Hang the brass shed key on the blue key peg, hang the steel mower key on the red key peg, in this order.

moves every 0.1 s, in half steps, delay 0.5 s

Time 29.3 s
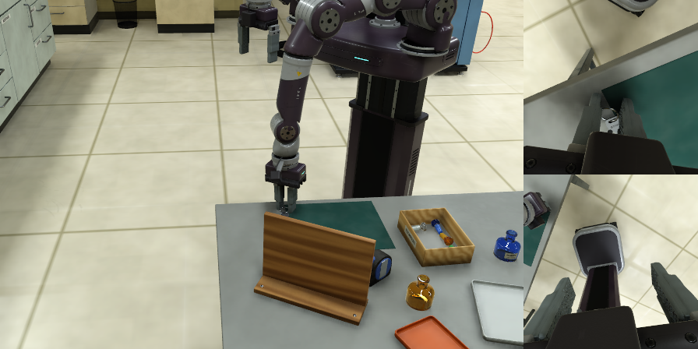C530 R502609597500600500426500568094e526497633 L524695544505600497589494455024e538570554

L500492500504494508500
L502490500504494508500
L502488500502490504500
L502484498500486502500
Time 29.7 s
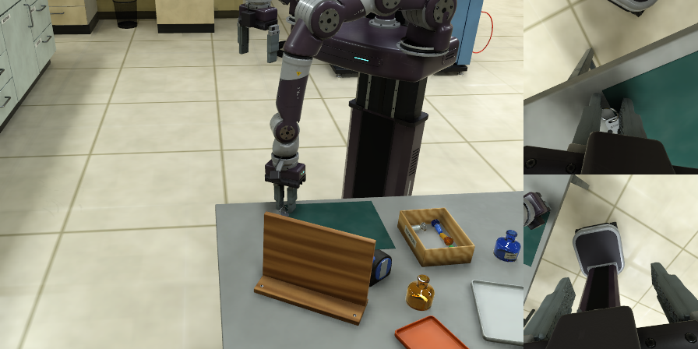C530 R502609597500600500426500568094e526497633 L524695544505600498589495455024e538570554

L502484498500486500500
L502484500500486500500
L502484498500486500500
L504484498500486500500
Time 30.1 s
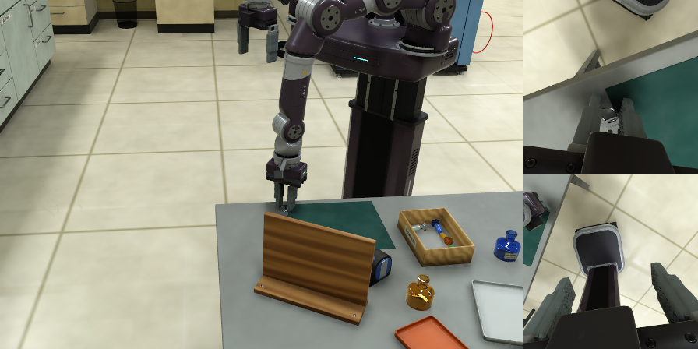C530 R502609597500600500426500568094e526497633 L523693544500600500592500461024e538568552

L504486500500486500500
L502484500500486500500
L502474500500488500500
L504464500500490500500
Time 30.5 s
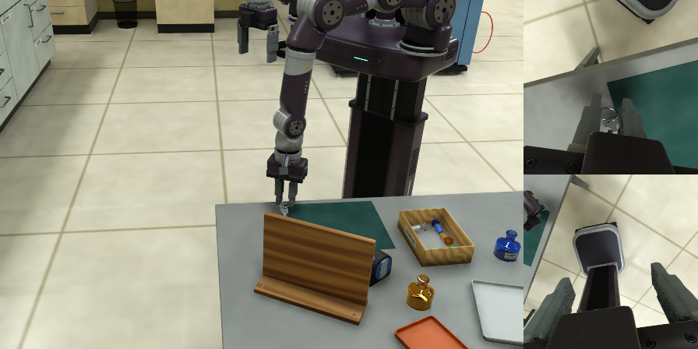C530 R502609597500600500426500568094e526497633 L524690544500600500596500471024e539565552

L504464498500482500500
L504470494500470500500
L506466492498456502500
L507458490498446504500
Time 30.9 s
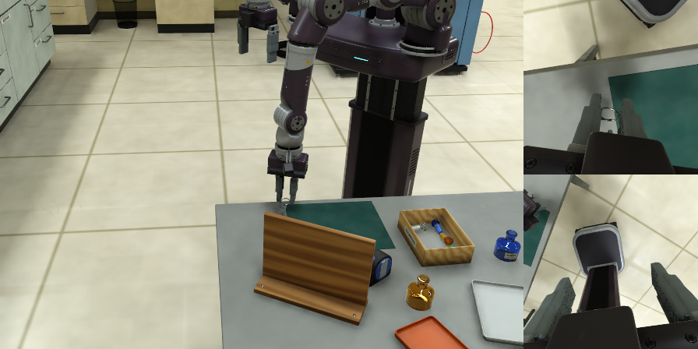C530 R502609597500600500426500568094e526497633 L524686543500600500598500481024e539561552

L507454488500438504500
L507454486500434504500
L509456483500434504500
L511460481500434504500
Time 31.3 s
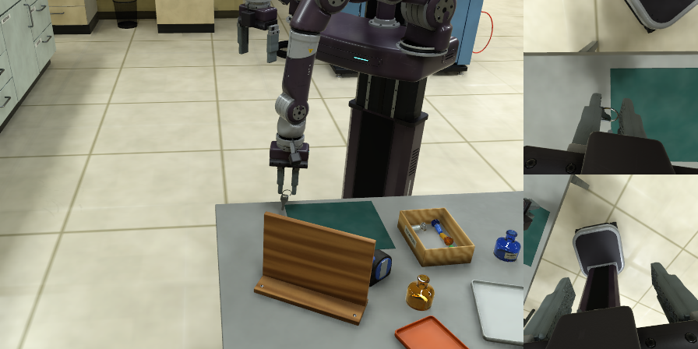C530 R502609597500600500426500568094e526497633 L524679542499600499600501502024e541554552

L513464475500434504500
L516470471500434506500
L518476469500434506500
L520482467502434504500
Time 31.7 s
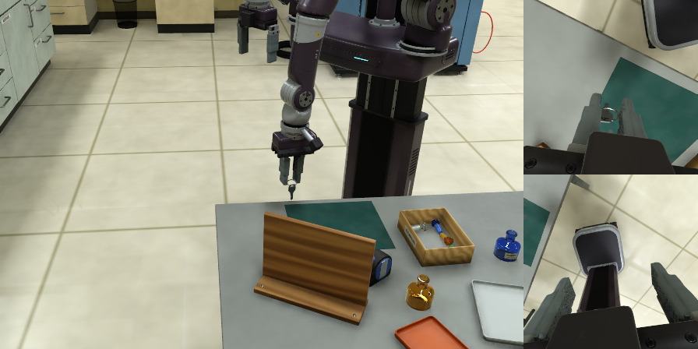C530 R502609597500600500426500568094e526497633 L526669539496600498587504548024e545545551

L520486465502434504500
L520488463502434506500
L520492463500434506500
L522494463500434506500
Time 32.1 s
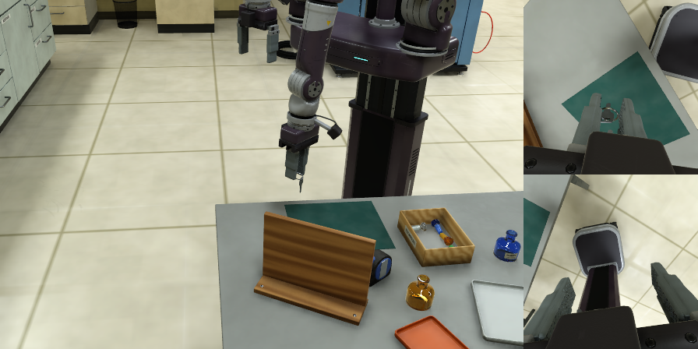C530 R502609597500600500426500568094e526497633 L529663533494600495553507584024e550539548

L522496463502436506500
L520496463502436508500
L520498463502434508500
L522498461500434508500
